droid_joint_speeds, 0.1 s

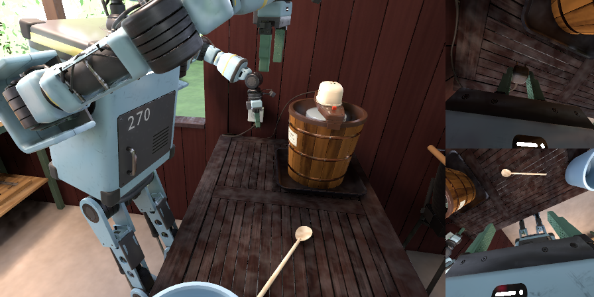R joints 125 -1 -73 64 -74 114 -108, 430 39 562, 0 0 -100, 0 -100 0, 110. L joints 90 108 -105 110 88 -56 23, 252 586 167, 16 -5 -99, 38 -92 11, 29. Torso joints 503. Base. Camera 585 -594 675, -36 81 -47, 92 40 0

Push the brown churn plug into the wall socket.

[0.00, 0.00, 0.00, 0.01, 0.00, 0.00, 0.00, 0.00, -0.09, 0.11, 0.01, 0.28, -0.80, 0.13, 1.06, 1.00, 0.000, 0.000, 0.000, 0.00]
